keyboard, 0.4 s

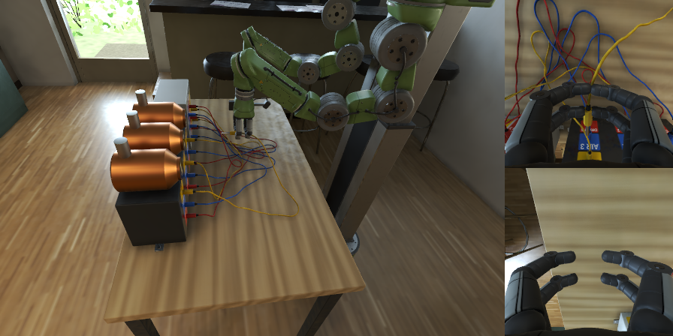R 12 573 1252, 0 100 0, 15 0 -99, 34, tips 19 -25 131, 18 25 131, -18 25 131, -18 -25 131. L -6 524 774, -2 100 -1, 15 0 -99, 0, tips 17 8 131, 18 -4 131, -18 -12 129, -18 11 129. Base. Camera 672, 4 66 75, 100 -6 0

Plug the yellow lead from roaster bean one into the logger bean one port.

B 3 -7 0.0
